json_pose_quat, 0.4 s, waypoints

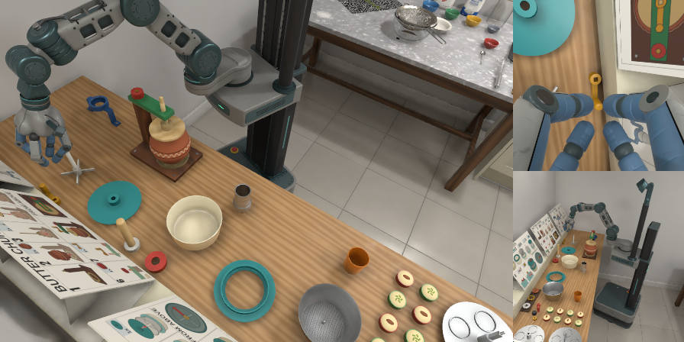R 739 89 194, 27 9 -96, 83 -52 18, 21, tips 0 -20 157, 20 0 157, 0 20 157, -19 0 157. Base. Camera 676 874 921, -42 -46 -79, -80 60 7
{"arm": {"position": [0.739, 0.089, 0.194], "rotation": [0.025, 0.861, 0.488, 0.140], "gripper": 0.021, "thumb": [0.000, -0.020, 0.157], "index": [0.020, 0.000, 0.157], "middle": [0.000, 0.020, 0.157], "ring": [-0.019, 0.000, 0.157]}, "base": [0.000, 0.000, 0.000]}

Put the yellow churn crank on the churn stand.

{"arm": {"position": [0.766, 0.094, 0.066], "rotation": [0.048, 0.824, 0.520, 0.219], "gripper": 0.022, "thumb": [0.000, -0.020, 0.158], "index": [0.021, 0.000, 0.157], "middle": [0.000, 0.021, 0.157], "ring": [-0.020, 0.000, 0.157]}}
